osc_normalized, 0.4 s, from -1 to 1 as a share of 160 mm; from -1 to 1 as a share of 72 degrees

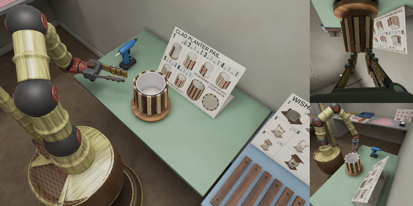R 414 121 188, 50 -86 -7, 86 50 1, 27. Base. Camera 23 -472 1001, 40 38 -83, 69 -72 0

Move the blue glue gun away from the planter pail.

[0.353, 0.335, 0.012, 0.278, 0.263, 0.276, -0.01, 0.000, 0.000, 0.000]
